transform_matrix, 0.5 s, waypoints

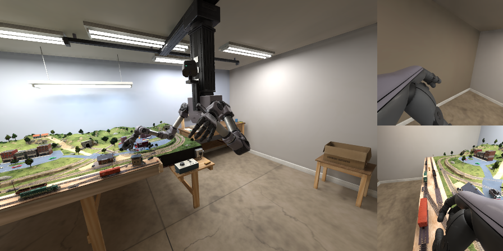R 627 -386 163, 29 50 -82, 79 -61 -9, 4, tips 15 33 108, 22 60 110, 5 44 74, -11 40 66, -27 37 59. L 568 432 427, 73 -22 -65, -51 -81 -30, 96, tips 15 12 123, 26 -105 124, 5 -106 125, -16 -106 122, -40 -102 103. Base. Camera 909 807 566, -64 -74 -19, -75 66 -6
right matrix: 0.545 0.786 0.293 0.627 0.614 -0.612 0.499 -0.386 0.571 -0.092 -0.816 0.163; gripper: 0.004; thumb: 0.015 0.033 0.108; index: 0.022 0.060 0.110; middle: 0.005 0.044 0.074; ring: -0.011 0.040 0.066; little: -0.027 0.037 0.059
left matrix: 0.463 -0.510 0.725 0.568 -0.551 -0.806 -0.216 0.432 0.695 -0.299 -0.654 0.427; gripper: 0.096; thumb: 0.015 0.012 0.123; index: 0.026 -0.105 0.124; middle: 0.005 -0.106 0.125; ring: -0.016 -0.106 0.122; little: -0.040 -0.102 0.103
base: 0.000 0.000 0.000

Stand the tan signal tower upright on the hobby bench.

right matrix: 0.545 0.786 0.292 0.627 0.614 -0.612 0.499 -0.386 0.571 -0.092 -0.816 0.163; thumb: 0.016 0.032 0.108
left matrix: 0.462 -0.510 0.726 0.568 -0.551 -0.806 -0.216 0.432 0.695 -0.300 -0.653 0.428
base: -0.067 0.055 -0.026
